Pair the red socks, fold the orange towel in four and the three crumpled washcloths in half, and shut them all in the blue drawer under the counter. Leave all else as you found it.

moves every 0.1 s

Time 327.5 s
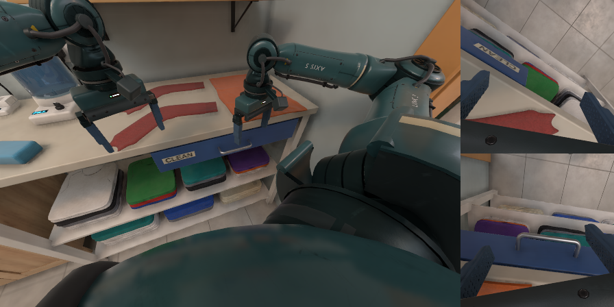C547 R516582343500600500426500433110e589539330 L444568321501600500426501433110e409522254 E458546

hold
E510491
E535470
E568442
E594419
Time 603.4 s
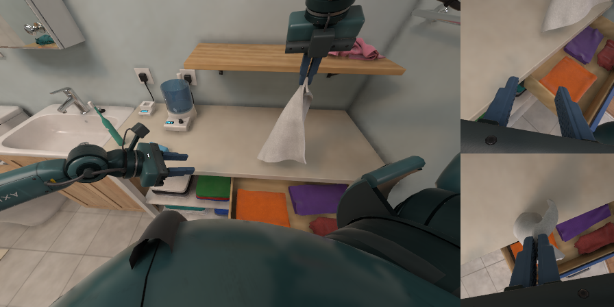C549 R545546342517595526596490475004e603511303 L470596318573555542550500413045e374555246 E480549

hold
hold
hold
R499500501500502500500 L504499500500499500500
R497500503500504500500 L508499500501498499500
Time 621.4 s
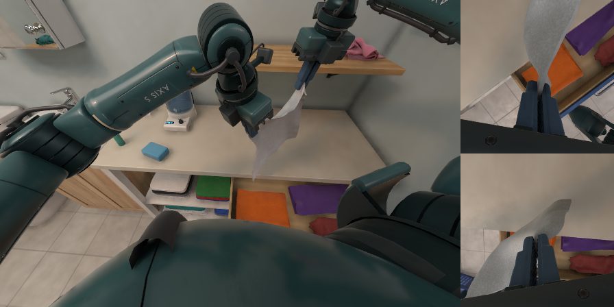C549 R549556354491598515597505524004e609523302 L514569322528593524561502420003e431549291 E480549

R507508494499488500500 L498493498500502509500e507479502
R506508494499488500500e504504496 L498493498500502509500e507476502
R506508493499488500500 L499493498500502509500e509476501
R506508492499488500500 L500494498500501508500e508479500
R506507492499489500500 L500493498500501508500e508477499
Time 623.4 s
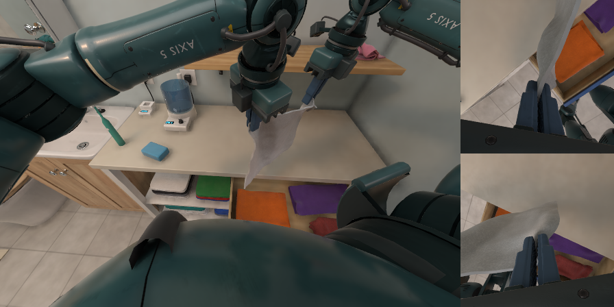C549 R554563348487599508584507554004e615529296 L513564321505597524554517418003e439529291 E480549

hold
hold
hold
hold
hold
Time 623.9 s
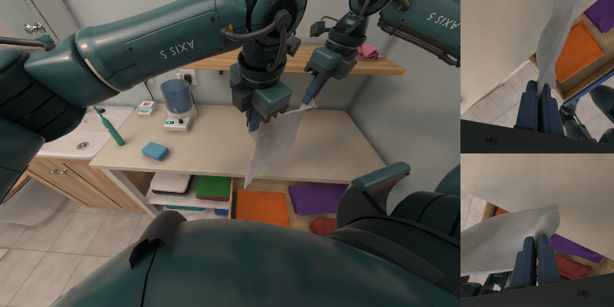C549 R554563348487599508584507555004e615529297 L513564321505597524554517418003e439529291 E480549

hold
hold
B500500498
B500500490
B500500477
B500500464
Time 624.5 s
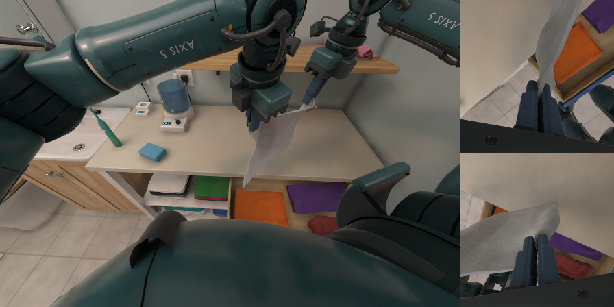C549 R554563347487599508584507555004e615529296 L513564321506597524554517418003e439529291 E480549

R501500500 B500500452
B500500442
B500500434
B500500428
B500500423
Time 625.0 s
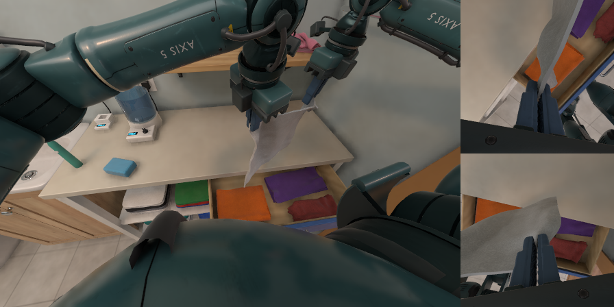C549 R554563348487599508583507555004e615529296 L513564321505597524554517418003e439529291 E480549

B500500421
B500500421
B500500423
B500500428
B500500434
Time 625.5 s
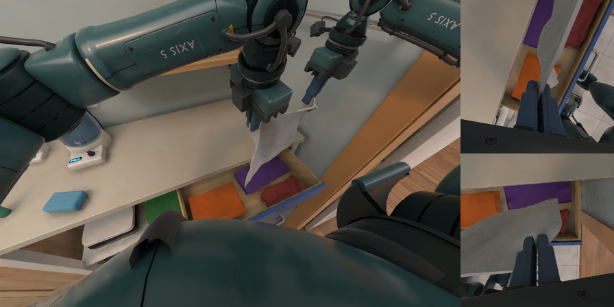C549 R554563348487599508583507555004e615529296 L513564321505597524554517418003e439529291 E480549

B500500443
B500500453
B500500464
B500500477
B500500489
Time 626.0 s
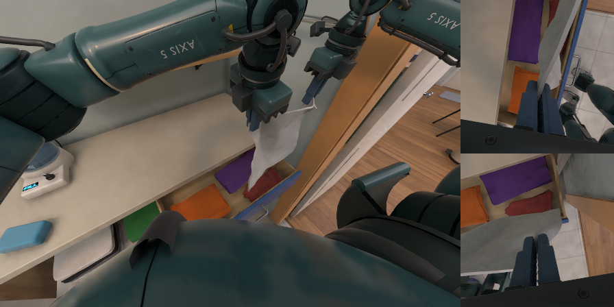C549 R554563348487599508583507555004e614529297 L513564321505597524554517418003e439529291 E480549

hold
hold
hold
hold
hold
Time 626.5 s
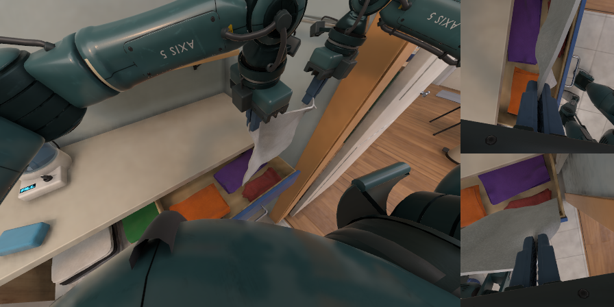C549 R554563348487599508583507555004e615529297 L513564321505597524554517418003e439529291 E480549

hold
hold
hold
hold
hold
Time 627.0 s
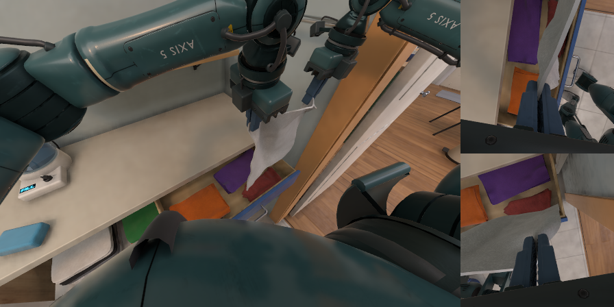C549 R554563348487599508583507555004e615529297 L513564321505597524554517418003e439529291 E480549

hold
hold
hold
hold
hold
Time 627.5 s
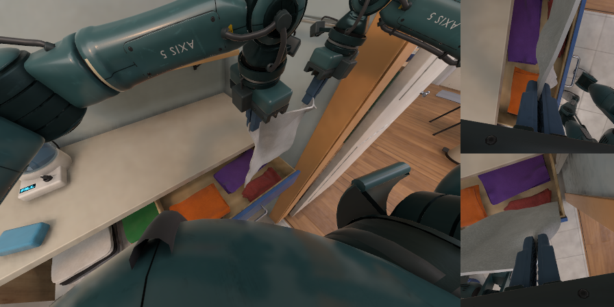C549 R554563348487599508583507555004e615529297 L513564321505597524554517418003e439529291 E480549

hold
hold
hold
hold
hold
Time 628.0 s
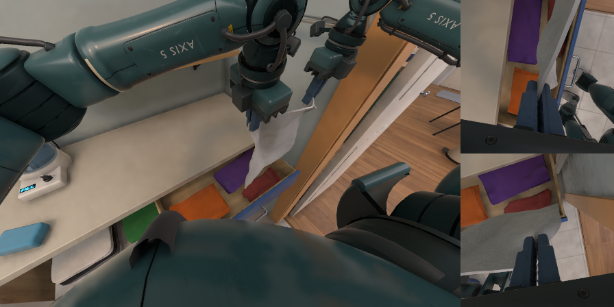C549 R554563348487599508583507555004e615529297 L513564321505597524554517418003e439529291 E480549

hold
hold
hold
hold
hold
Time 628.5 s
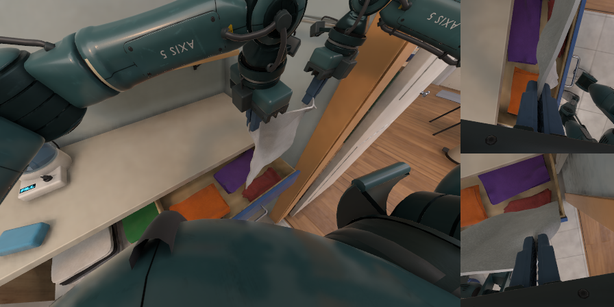C549 R554563348487599508583507555004e615529297 L513564321505597524554517418003e439529291 E480549

hold
hold
hold
hold
hold
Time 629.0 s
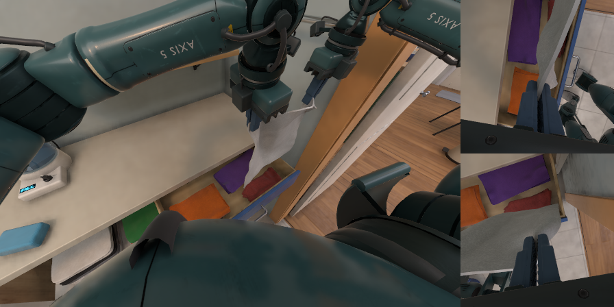C549 R554563348487599508583507555004e615529297 L513564321505597524554517418003e439529291 E480549

hold
hold
hold
hold
hold
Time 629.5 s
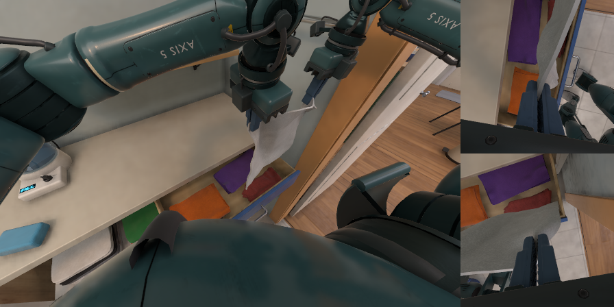C549 R554563348487599508583507555004e615529297 L513564321505597524554517418003e439529291 E480549

hold
hold
hold
hold
hold
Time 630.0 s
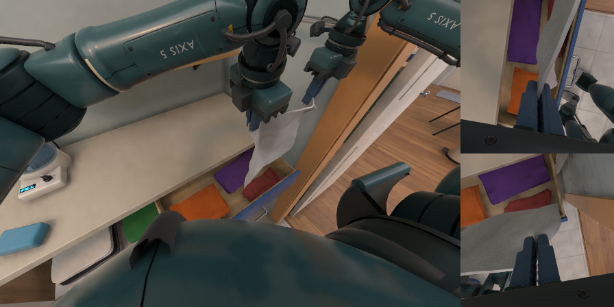C549 R554563348487599508583507555004e615529297 L513564321505597524554517418003e439529291 E480549

hold
hold
hold
hold
hold
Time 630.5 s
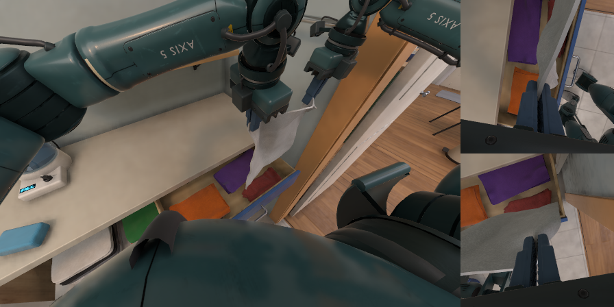C549 R554563348487599508583507555004e615529297 L513564321505597524554517418003e439529291 E480549

hold
hold
hold
hold
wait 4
R500501500 L500501500
